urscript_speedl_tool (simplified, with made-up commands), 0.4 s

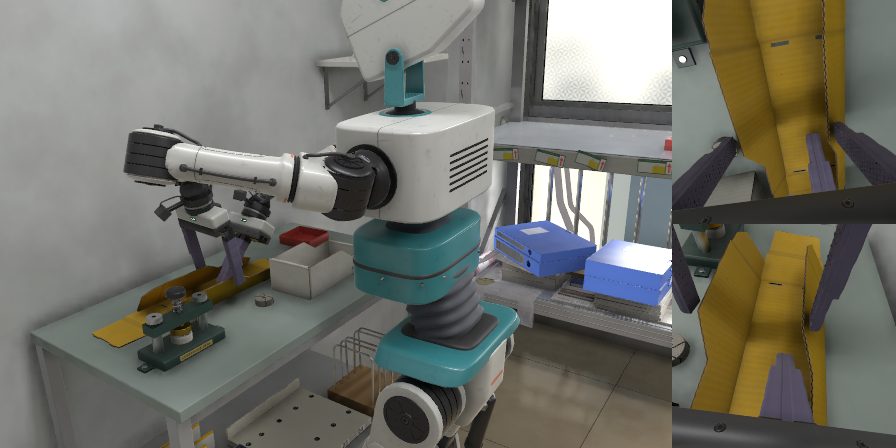R -300 596 1367, -43 75 -50, -77 -1 64, 0. L -293 547 1305, 11 98 17, -76 -2 64, 128. Base. Camera 1476, -1 32 95, 100 4 0

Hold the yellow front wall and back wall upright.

right: speedl(in_tool([0.000, -0.003, 0.000, 0.00, 0.00, 0.00]), a=5)
right: rq_move(255)
left: speedl(in_tool([0.024, 0.104, 0.032, 0.04, -0.09, 0.00]), a=5)
left: rq_move(0)
set_base([0.000, 0.000, 0.000])
